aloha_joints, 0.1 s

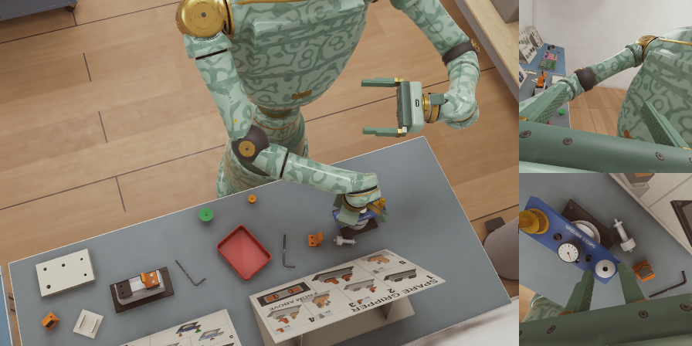R joints 55 -2 -66 60 82 -109 -141, 474 18 971, 0 0 -100, 78 -63 0, 36. L joints 39 40 -32 114 -71 84 -77, 327 66 1299, -37 -93 -7, -93 36 9, 110. Torso joints 495. Base. Camera 789 -419 2288, -36 18 -92, 33 94 5
[0.685, 0.691, -0.564, 1.989, -1.245, 1.462, -1.352, 1.00, 0.961, -0.037, -1.156, 1.049, 1.425, -1.911, -2.467, 0.33, 0.495, 0.000, 0.000, 0.000]

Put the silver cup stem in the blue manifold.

[0.684, 0.692, -0.563, 1.988, -1.244, 1.463, -1.354, 1.00, 0.961, -0.036, -1.157, 1.052, 1.423, -1.910, -2.465, 0.33, 0.495, 0.000, 0.000, 0.000]
